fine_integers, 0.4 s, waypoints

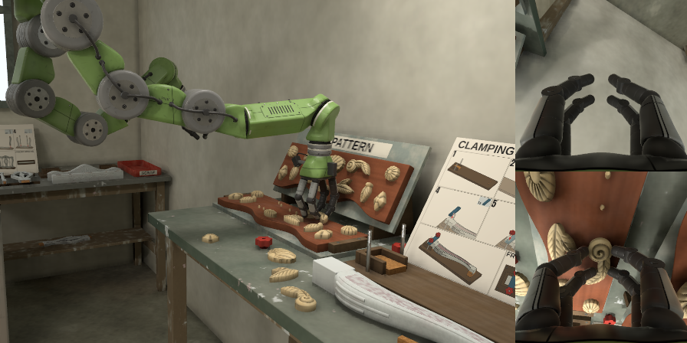R 644 -278 52, 0 0 -100, 98 20 0, 29, tips 18 -24 146, 18 22 146, -18 16 146, -18 -15 146. L 585 299 206, 59 12 -80, -37 92 -13, 19, tips 19 17 147, 18 -18 147, -18 -18 147, -18 17 147. Base. Camera -111 -1268 371, 50 85 -17, 87 -50 2
64380,-27754,5181,-19794,-24353,3,2921,1832,-2363,14648,1842,2159,14567,-1842,1625,14572,-1842,-1473,14580,58547,29930,20566,-5231,24348,-87,1939,1875,1750,14708,1842,-1789,14664,-1842,-1754,14683,-1842,1744,14665,0,0,0

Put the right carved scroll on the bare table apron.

64411,-27756,4298,-19800,-24350,-3,1405,1861,-841,14151,1842,380,13938,-1842,-222,13812,-1842,-230,14127,58601,29916,20533,-5227,24355,-77,1961,1903,1824,14752,1842,-1756,14654,-1842,-1715,14674,-1842,1706,14657,-2,6,2
